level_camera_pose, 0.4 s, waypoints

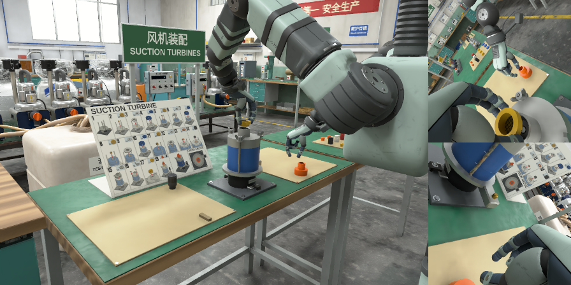R 301 337 1110, 0 100 2, -95 0 31, 9, tips 12 24 104, 13 55 105, 5 37 62, -8 34 56. L 103 194 1006, 0 100 0, -75 0 -66, 33, tips 13 -16 104, 20 -61 105, 6 -62 105, -8 -36 47. Base. Camera 416, 0 26 97, 100 -1 0
R575584527500600502405500531009t500500500i500500500m500500500r500500500 L526548502500600500425500434033t500500500i500500500m500500500r500500500 B500500500

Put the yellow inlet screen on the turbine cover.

Rt499500500i500499500r500500499 L525549501500600500425500434018t501484497i499508499m500508498r500501501
